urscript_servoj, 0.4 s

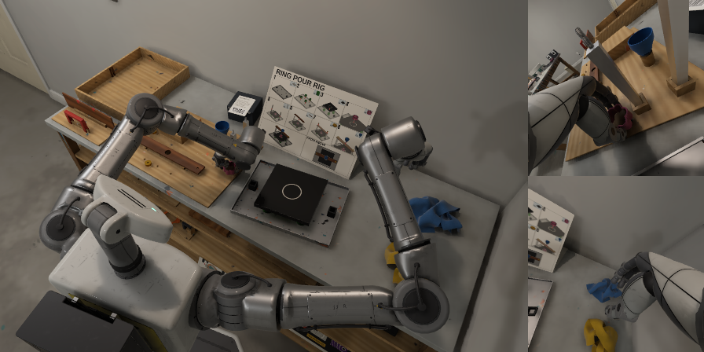R joints 63 97 -31 111 80 -93 58, 567 -521 1202, 1 0 -100, 89 -45 0, 46, tips 14 20 134, 25 82 135, 6 82 135, -11 43 71. L joints 104 24 -105 90 98 -96 166, 646 51 894, 0 0 -100, -8 -100 0, 42, tips 14 -22 134, 25 -80 135, 6 -80 135, -11 -44 67. Torso joints 646. Base. Camera -209 -423 2002, 60 23 -77, 36 -93 0
servoj([1.0945, 1.6853, -0.5390, 1.9371, 1.3910, -1.6292, 1.0086]) # right
rq_move(143) # right
set_thumb([0.014, 0.020, 0.134]) # right
set_index([0.025, 0.082, 0.135]) # right
set_middle([0.006, 0.082, 0.135]) # right
set_ring([-0.011, 0.043, 0.071]) # right
servoj([1.8179, 0.4169, -1.8300, 1.5736, 1.7093, -1.6742, 2.9021]) # left
rq_move(152) # left
set_thumb([0.014, -0.022, 0.134]) # left
set_index([0.025, -0.080, 0.135]) # left
set_middle([0.006, -0.080, 0.135]) # left
set_ring([-0.011, -0.044, 0.067]) # left
set_torso([0.646])
set_base([0.000, 0.000, 0.0000])

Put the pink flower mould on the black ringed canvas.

set_thumb([0.013, 0.020, 0.134]) # right
set_index([0.025, 0.081, 0.136]) # right
servoj([1.8423, 0.4338, -1.8125, 1.5808, 1.7274, -1.6971, 2.8897]) # left
rq_move(188) # left
set_thumb([0.017, -0.056, 0.123]) # left
set_index([0.024, -0.061, 0.131]) # left
set_middle([0.006, -0.062, 0.129]) # left
set_ring([-0.011, -0.045, 0.063]) # left
set_base([0.000, 0.000, -0.0001])
